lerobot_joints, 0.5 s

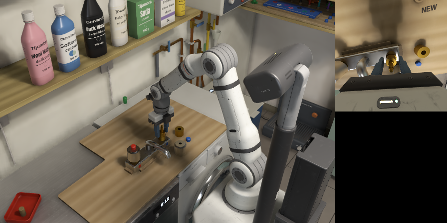R joints 5 21 117 0 43 1, 511 -43 91, -1 0 -100, -12 -99 0, 41. Torso joints 480. Base. Camera -306 886 1147, 51 -61 -61, -77 -64 0
{"j1.pos": 5.5, "j2.pos": 20.7, "j3.pos": 116.8, "j4.pos": 0.2, "j5.pos": 42.8, "j6.pos": 1.2, "grip.pos": 37, "t1.pos": 480.4, "forward.pos": 0.0, "left.pos": 0.0, "turn_left.pos": 0.0}

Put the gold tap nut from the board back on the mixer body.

{"j1.pos": 5.7, "j2.pos": 16.0, "j3.pos": 114.1, "j4.pos": 0.2, "j5.pos": 50.3, "j6.pos": 1.0, "grip.pos": 37, "t1.pos": 480.5, "forward.pos": 0.1, "left.pos": 0.0, "turn_left.pos": 0.0}
